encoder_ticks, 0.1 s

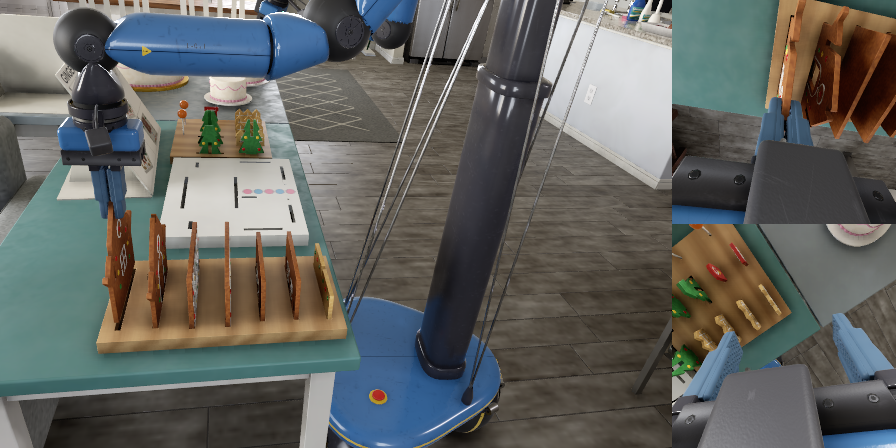R joints 35 -1 117 0 -96 -17, 414 -449 253, 28 -20 -94, -32 -94 10, 94. L joints 18 32 60 0 -92 -103, 597 381 183, 0 0 -100, -100 -9 0, 7. Torso joints 816. Base. Camera 378 1033 549, -13 -86 -50, -99 10 9
2445,2036,3381,2046,952,1853,94,2248,2413,2729,2045,1002,879,7,816,0,0,2048

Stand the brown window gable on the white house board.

2446,2036,3380,2046,953,1852,94,2228,2398,2797,2045,948,900,8,816,0,0,2048
